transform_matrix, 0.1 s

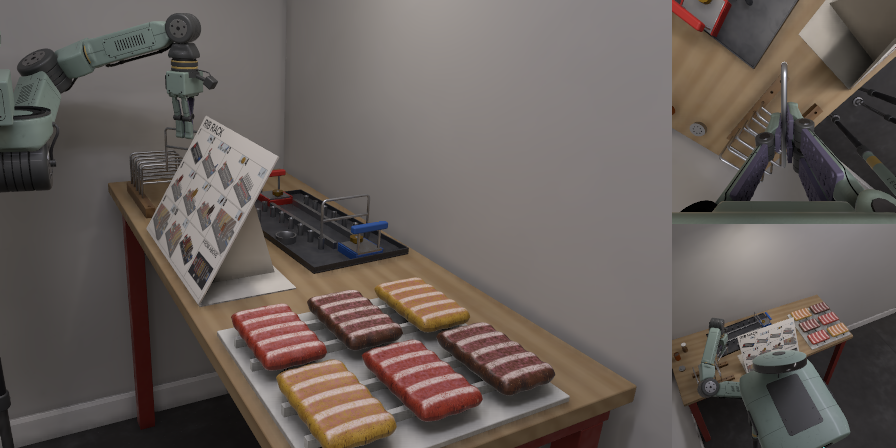R 596 177 197, 0 0 -100, -71 -70 0, 4. Base. Camera 275 -1334 505, 42 84 -34, 90 -43 5
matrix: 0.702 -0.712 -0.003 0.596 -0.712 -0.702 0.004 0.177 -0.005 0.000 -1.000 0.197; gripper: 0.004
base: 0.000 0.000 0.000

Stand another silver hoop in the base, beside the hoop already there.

matrix: 0.400 -0.916 -0.002 0.637 -0.916 -0.400 0.005 0.156 -0.005 0.000 -1.000 0.183; gripper: 0.000
